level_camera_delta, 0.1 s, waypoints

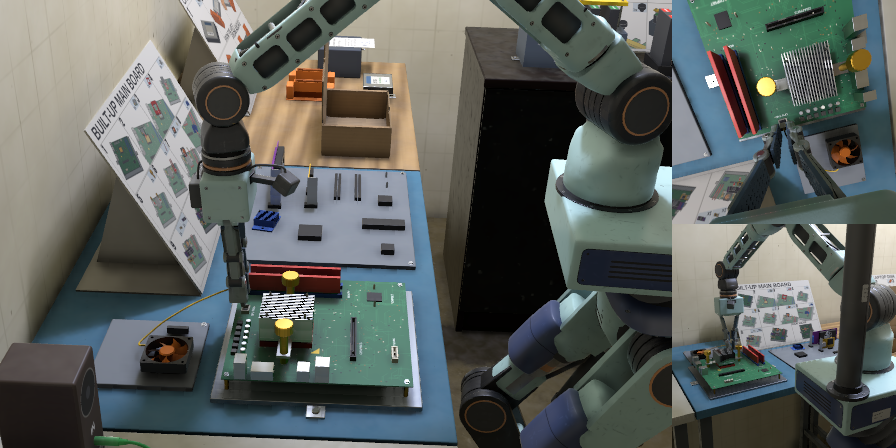R -115 662 1027, 6 100 -1, -3 -1 -100, 11. Base. Camera 727, 2 48 88, 100 -3 0

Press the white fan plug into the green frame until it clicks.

R503500500500500499499
